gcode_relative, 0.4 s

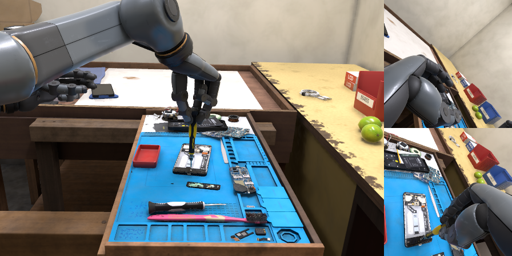R 725 -148 126, 2 -2 -100, 94 35 1, 3, tips 16 35 123, 24 56 125, 6 54 124, -14 43 56. L 548 22 160, 89 -45 -2, -45 -89 -5, 43, tips 17 -17 124, 26 -76 125, 6 -76 125, -13 -40 67. Camera 451 -746 353, 39 85 -36, 91 -40 3

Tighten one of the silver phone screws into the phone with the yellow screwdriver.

T1 G91 G1 X2.2 Y-1.3 Z0.0 A0.3 B0.0 C-47.1 S0.0
T2 G91 G1 X0.0 Y0.1 Z0.0
